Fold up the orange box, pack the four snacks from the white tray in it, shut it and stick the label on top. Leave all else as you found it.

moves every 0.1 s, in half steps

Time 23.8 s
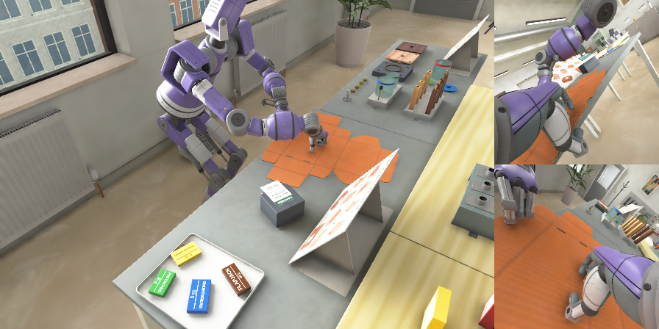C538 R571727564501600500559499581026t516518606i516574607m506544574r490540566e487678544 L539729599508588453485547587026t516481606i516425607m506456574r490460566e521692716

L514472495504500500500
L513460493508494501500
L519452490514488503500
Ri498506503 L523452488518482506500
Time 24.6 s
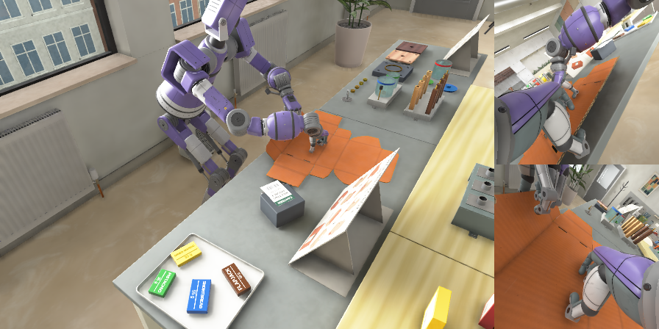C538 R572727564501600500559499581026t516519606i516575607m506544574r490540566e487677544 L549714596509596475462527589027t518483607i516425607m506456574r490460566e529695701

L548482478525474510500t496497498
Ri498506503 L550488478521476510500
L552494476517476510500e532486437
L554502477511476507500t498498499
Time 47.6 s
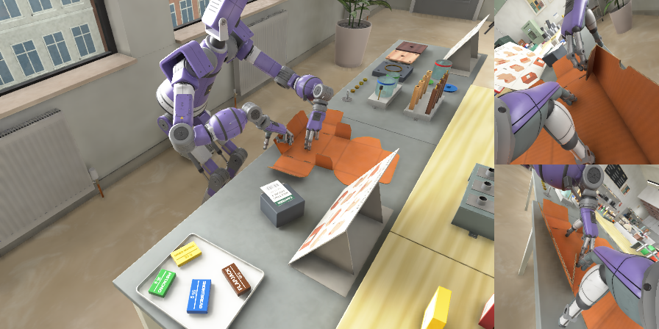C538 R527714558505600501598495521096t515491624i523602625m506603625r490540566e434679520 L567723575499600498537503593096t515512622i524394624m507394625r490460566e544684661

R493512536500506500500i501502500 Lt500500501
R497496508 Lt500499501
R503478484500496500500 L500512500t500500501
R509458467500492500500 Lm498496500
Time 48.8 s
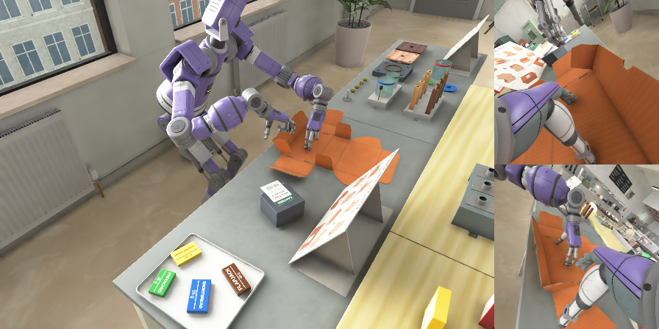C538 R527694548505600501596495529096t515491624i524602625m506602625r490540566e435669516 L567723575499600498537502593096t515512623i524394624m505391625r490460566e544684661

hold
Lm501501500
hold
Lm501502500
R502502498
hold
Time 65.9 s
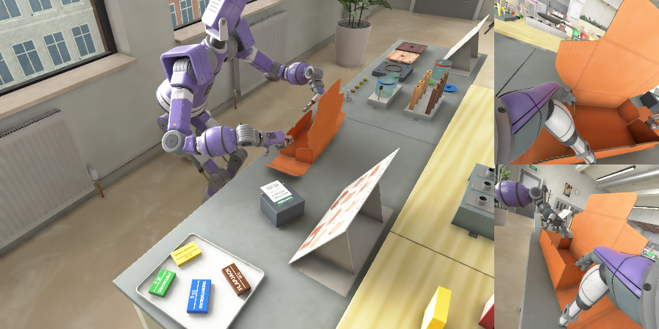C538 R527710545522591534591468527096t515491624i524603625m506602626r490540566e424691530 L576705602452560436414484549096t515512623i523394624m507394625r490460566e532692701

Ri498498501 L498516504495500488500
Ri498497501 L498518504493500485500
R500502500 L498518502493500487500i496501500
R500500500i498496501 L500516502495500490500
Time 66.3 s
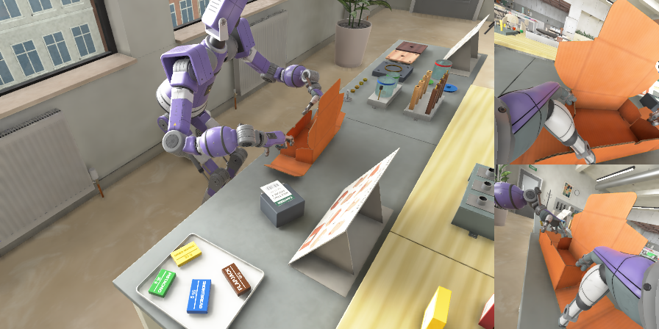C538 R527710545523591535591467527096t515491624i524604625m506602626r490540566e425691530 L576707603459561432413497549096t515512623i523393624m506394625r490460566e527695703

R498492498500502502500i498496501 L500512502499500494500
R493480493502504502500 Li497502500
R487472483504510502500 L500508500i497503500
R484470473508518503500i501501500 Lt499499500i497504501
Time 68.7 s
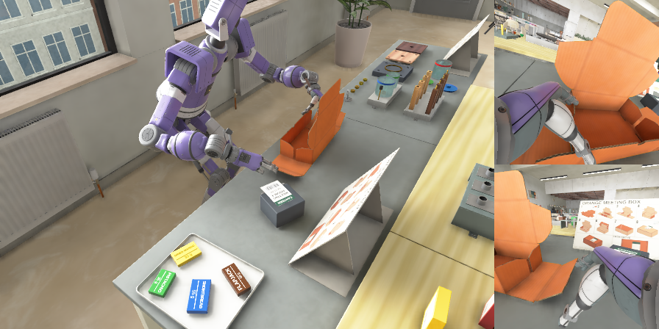C538 R510712515546580538580481444096t515491624i524602625m506602626r490540566e400689538 L576707603461561431413500549096t515517620i523404627m506392625r490460566e526696704

Li498496499
Lm501503500
Lt497499501m501504500
Li498497499
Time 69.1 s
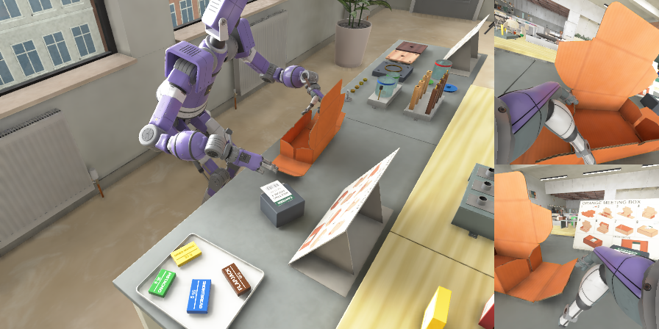C538 R510712515546580538580481444096t515491624i524602625m506602626r490540566e400689538 L576707603461561431413500549096t515517620i524402627m506393625r490460566e526696704

Li497497499
Li497496498
R500502500 Lm501503501
R500512496 Lt498498500i497496499
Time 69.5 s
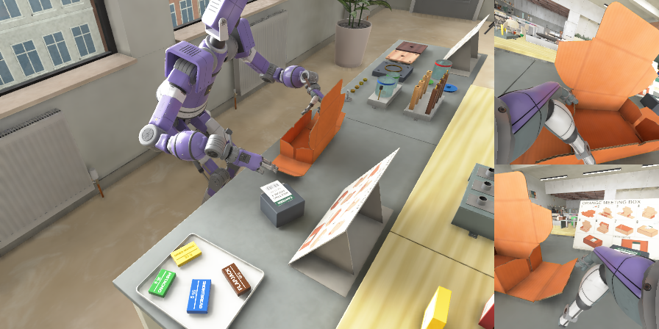C538 R510712515546580538581481444096t515491624i524602625m506602626r490540566e400689538 L576707603462561431413500549096t514518620i524402626m506393625r490460566e526696704

R503522492502500502500 Li497497499m502504501
R503534492503498506500 Li497498500
R505540494505498510500 Li496499500
R508532501509500517500 Lt498498501i496501500
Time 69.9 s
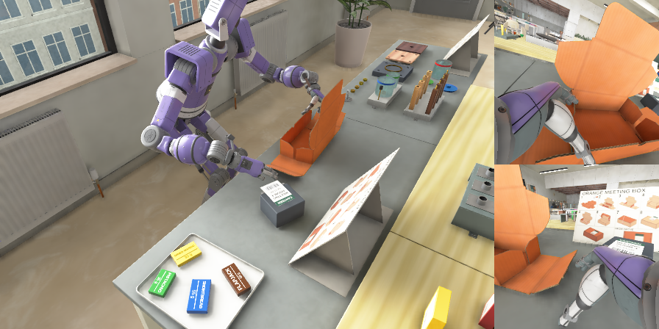C538 R510719514542581541582486444096t515491624i524602625m506602626r490540566e402690537 L576707603462561431413500549096t514518619i524401626m506393625r490460566e526696704

R513522513510500521500 Li496499500
R522512528509500517500 Li496499499m502505501
R529506541505500510500 Lt498498501
R532502549499500508500e526520506 Li496498499
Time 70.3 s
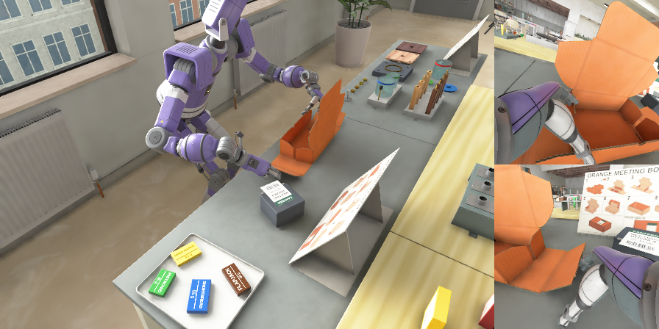C538 R515722521532583546583499444096t515491624i524602625m506602626r490540566e408690534 L576707603461561431413500549096t514518620i524403626m506394625r490460566e526696704

R532500549493502505500
R527498540488502503500
R519494530484500501500 Li495498500
R512488519478500494500
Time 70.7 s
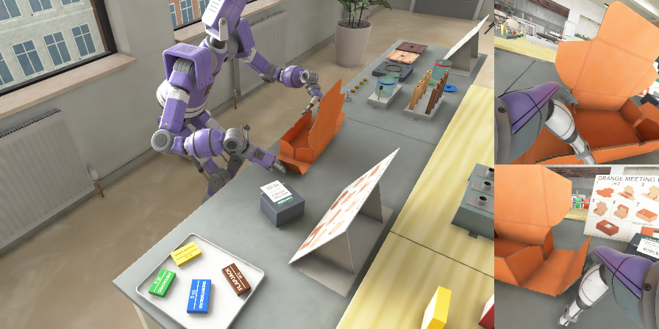C538 R520721528531588537582495443096t515491624i524602625m506602626r490540566e412694536 L576707603461561431413500549096t514518620i524403627m506394625r490460566e526696704

R507484515475502490500 Lt499498501i495498499m502504501
R507476517472502494500 Li495496499
R510466521472502498500 Li495495498m502503501
R516458525474502504500 Li495492497
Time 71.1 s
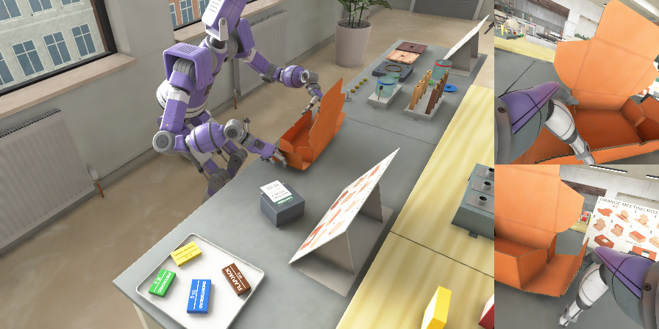C538 R522715531535592517580480444096t515491624i522603625m506602626r490540566e412697540 L576707603462561431413501549096t514518620i523403627m506394625r490460566e526695704

R521454532479502508500i502499499 Li495491497
R525456538485500509500 Li495490496
R529460541489496507500i503499499 L498508498502502502500t500497501i495490496
R530468543492490505500i503500500 Li495490496m503506501
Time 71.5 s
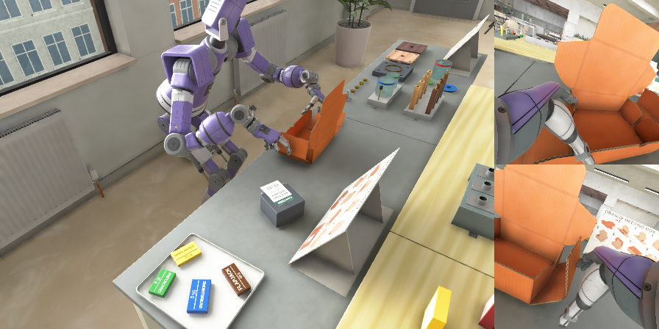C538 R527706539530595507582478447096t515491624i523601624m506602626r490540566e423699538 L576707603462561431413501549096t513519619i524399626m506391625r490460566e526696704

R530474545494484503500 Lt501497501i494490496m503507501
R532482545496478502500i502500501 L500508500i494489495m503508501
R533490541496474502500 Li494489495
R529498533496474500500 Li494489495m503510502
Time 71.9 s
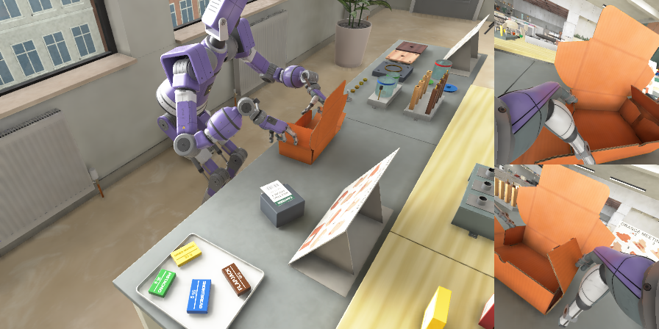C538 R533703548528596508589477461096t515491624i525602625m506602626r490540566e433699537 L576707603462561431413501549096t514518619i524397625m506390624r490460566e526695704

R520502520494472495500 Li494489495m503511502
R512504503491470489500 Li494488495
R505508490487468487500 Lm503512502
R501510484485468487500 Li493488494m503512502
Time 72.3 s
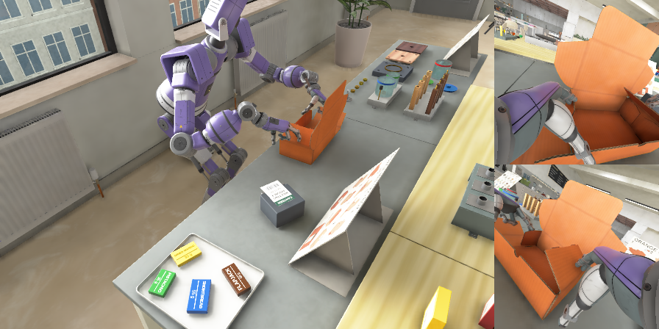C538 R535703548532594507593470481096t515491624i524602625m506602626r490540566e430696534 L576707603462561431413501550096t514518620i524394624m506391625r490460566e526696704

R501510484487468487500i500500501 Lm503512502
R501508484487468487500 Lm502511502
R499508484487470487500 Li498499499m499498500
R499508488491478489500 Li502503501m499494499
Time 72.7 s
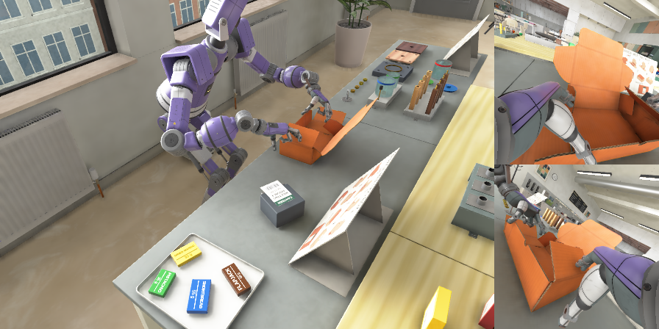C538 R536705545541591506591458508096t515491624i524602625m506602626r490540566e423690529 L576708603461561432413500550096t516518620i519390622m507400626r490460566e526695704

R501506492495484493500 Li503504502m499493499
R500504496496492496500i500499500
Li503500500m499497499
Lt498498501
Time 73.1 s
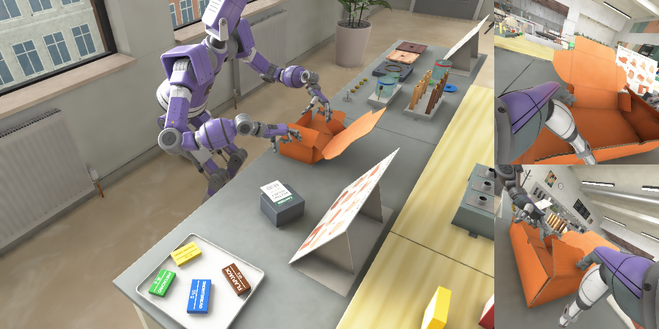C538 R536705544544590506589456514096t515491624i523601626m506602626r490540566e421687527 L576708603460561432413499550096t516518620i522394624m506394625r490460566e526695704

Lm500499500
hold
R502502500500498502500t500504500m500498499 Lt497498500
R506502503498492502500t500506500i501498499m500496499
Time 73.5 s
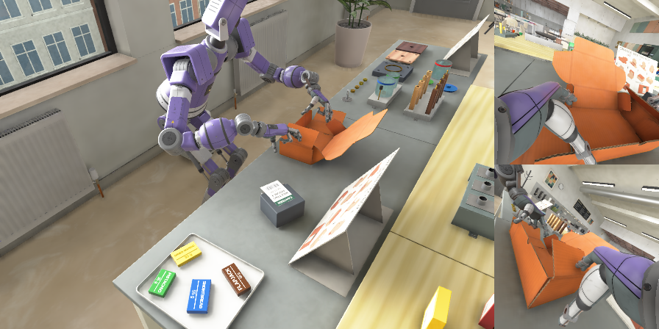C538 R536705544544590507588456515092t515493624i523600626m506601625r490540566e421687527 L576708603460561432413499550096t515518619i523394624m506394625r490460566e526695704

R508504503498486500500m500495500
R510504503498484498500t500505500m500494500
R510502499496482498500t500506500i501494500m500494500 Lt497498501
R512502501496482498500t500506500i501492501m500495500
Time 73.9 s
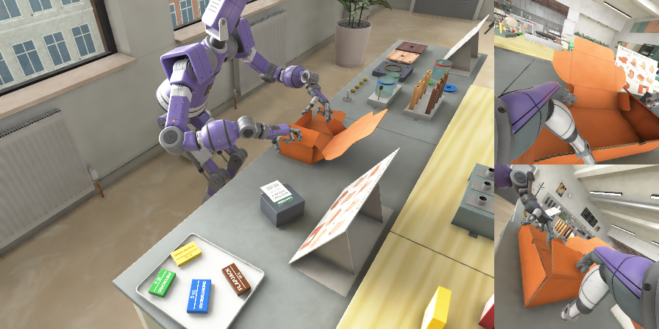C538 R538705544545589510585454526081t515501624i522598625m506594625r490540566e423684525 L576708603460562432413499550096t515519619i523394624m506393625r490460566e527695704

R512502501498484498500t500506500i501492501m500495500
R510504505498488496500t500506500i501493500m500495500
R509508507499494492500t500506500i502494500m500495500e504502500
R509510511501496490500t500505500i502494500m500495500
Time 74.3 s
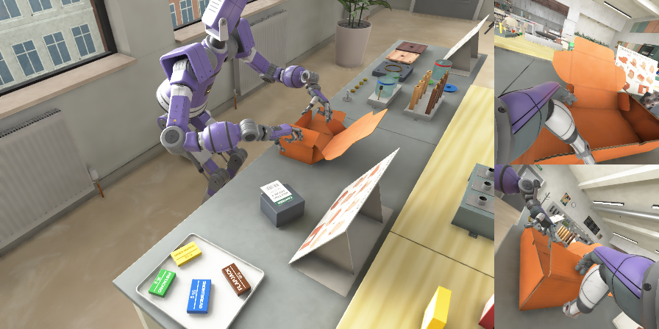C538 R540704544549586512581450532069t515507624i522592625m506589625r490540566e425683524 L576708603460562432413499550096t515519619i523394624m506394625r490460566e527695704

R509510511501498490500t500505500i502493501m500495500
R511510513501496490500t500505500i502492501m500495500
R511510513501496490500t500505500m500495500
R509512511501496490500t500504500i502495500m500495500
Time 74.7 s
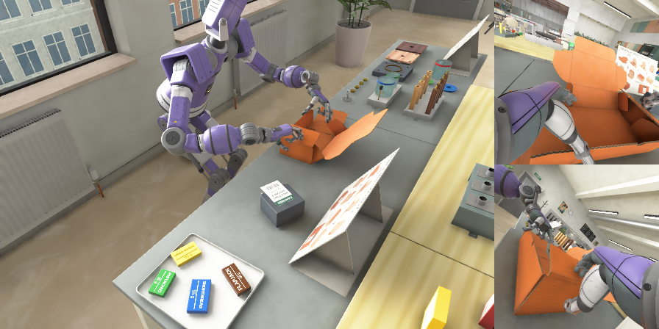C538 R543705546557581515574441532056t515513624i522586625m506582625r490540566e425686526 L576708603460562432413499550096t513519619i523394624m506394625r490460566e527695704

R507512509501496488500t500504500i501495500m500495500
R509514509501494488500t500503500i501495500m500495500 Lt500498501
R509516509503492488500t500503500i501495500m500495500
R509518509503490490500t500503500i501495500m500496500 Lt501498501
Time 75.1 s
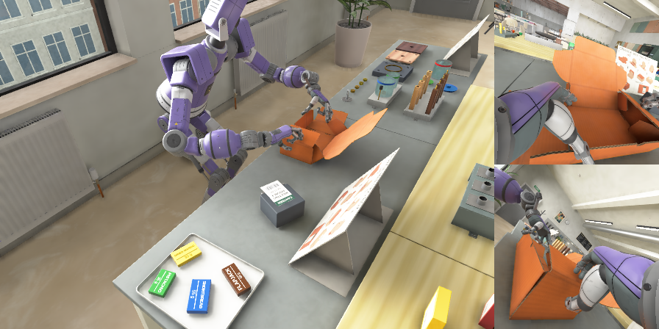C538 R544706547565573519566433533048t515517624i523582625m506577624r490540566e425690529 L576708603460562432413499550096t513519619i523394624m506393625r490460566e526695704

R507518507501488492500t500503500i501495500m500496501
R508516505498484502500t500503500e522510506 Lt501498501
R510516505495482510500t500503500i501500500m501502501e529492488 Lt502498501
R510518505495480514500t500503500
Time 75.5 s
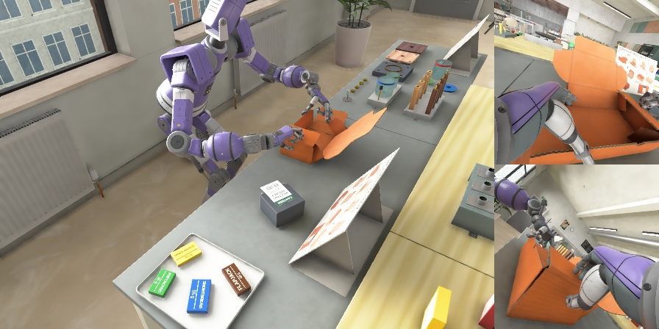C538 R546706547564573525561433541044t515520624i523582625m506576624r490540566e428693531 L576708603460562432413499550096t513519619i523394624m506393625r490460566e526695704

R508520503493480515500t500503500
R508518503490478519500t500503500m500502501 L502502498
R508518505490478521500t500503500i500499500m500502502
R510522505490478521500t500503500i500499500 Lt502498501
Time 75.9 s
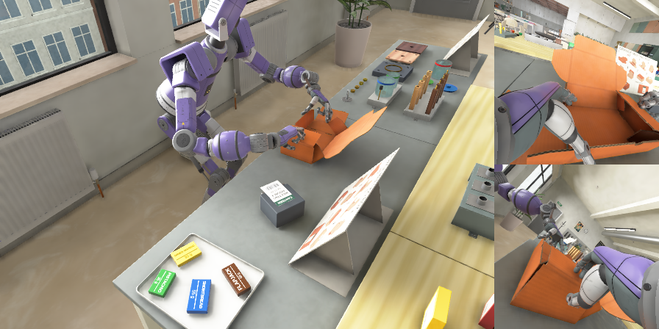C538 R546706546554579529560439552043t515523624i523584625m506578623r490540566e435689527 L576708603460562432413500550096t514519619i523394624m506393625r490460566e527696704

R509524507488478521500t500503500i501499500
R509528507484480525500t500503500i501499500
R511530509481480528500
R511534509479478530500t500502500m500503503
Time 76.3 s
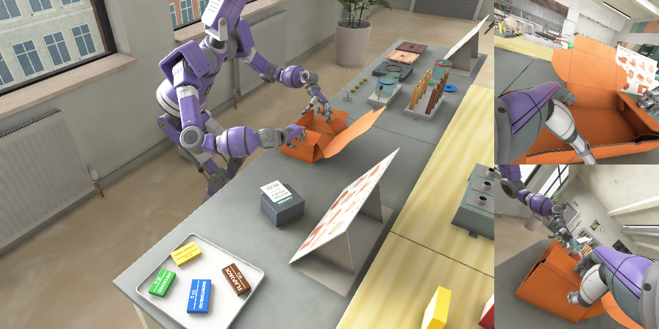C538 R547705546541587529559451564041t515527624i523586625m506578622r490540566e444684525 L575708603461562432413500550096t515518619i523394624m506393625r490460566e527696704

R509538509477480532500t500502500i501498501 Lt500499501
R507538507475484532500t499502500i501498501m500502503
R505540507475486532500t499502500m500502503
R504542504475488532500t500502500i501499500 Lt498499500
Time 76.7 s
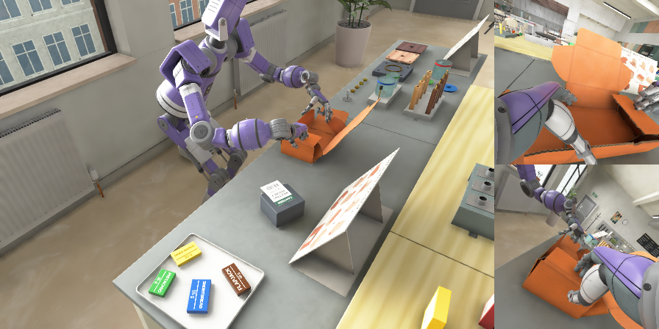C538 R548705546522596520556471578040t515529624i523588625m506580622r490540566e455678523 L575708603461562432413500550096t516518620i523394624m506393625r490460566e526696704

R504544504475490532500t500502500i501499500 Lt498498500
R502548504473492530500t500502500
R500552502475494528500t500502500m500503504
R494558497484496521500i501498501
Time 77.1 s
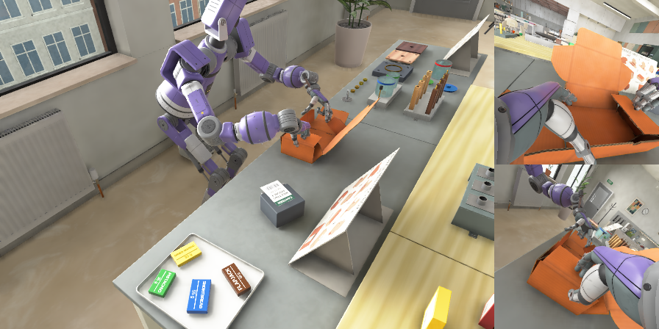C538 R549704546511599512555484582038t515531624i522589624m506580622r490540566e462674523 L575708603461562432413500550096t515517620i523394624m506393625r490460566e526696704

R491562493491498511500 Lt498499500
R491562493t500501499i501495501m500500503
R492560497489500513500t501515495i501486501m500491502r500501498
Rt503529487i500477500m499483500r500500497
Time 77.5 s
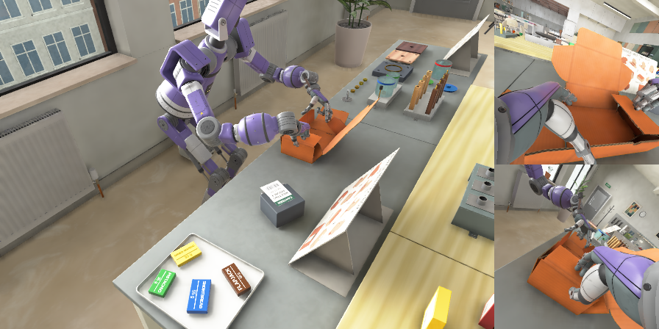C538 R549704545512598514554481582032t516539622i522590624m507582622r490541565e462674523 L575708603461562432413500550096t515517619i523394624m506393625r490460566e526696704

Rt505536480i499470498m499478497r500500497
Rt504525485r500500497
Rt502510495i500473497m499481497r500500497
Rt499500503i500472496m500489499r500500497 Lt497498501
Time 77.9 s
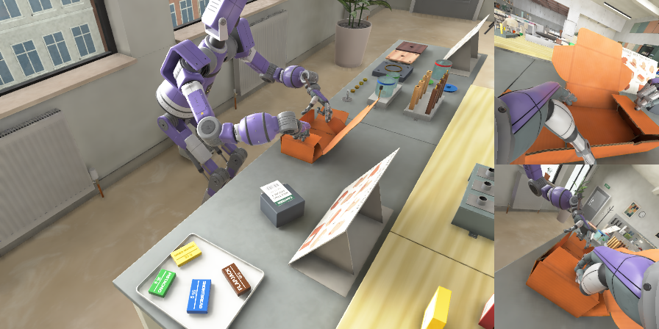C538 R549704546512598515554481582000t520568607i522587625m505562619r490540561e462674524 L575708603461562432413500549096t515517619i523394624m506393625r490460566e526696704

Rt499499504i500470496m500493500r500500497
Rt500501501m500495500r500501497
R489562489485498515500t500502499r500501497
Rt500502498
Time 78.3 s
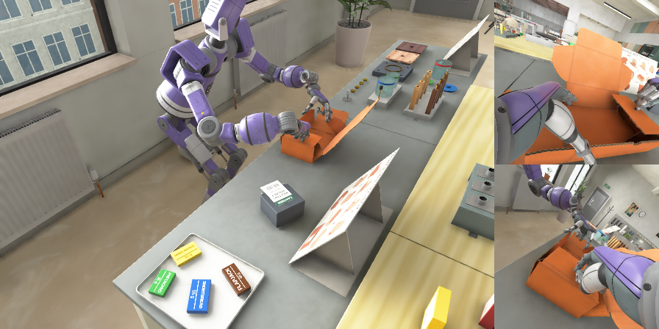C538 R549704546512598515554481582000t519568609i522586624m506560619r490541558e462674524 L575708603461561432413500550096t515517620i523394624m506393625r490460566e526696704

R487562489r500501498
Rr500501499
Rr500501499 Lt497498500
Rt500499501r500501499
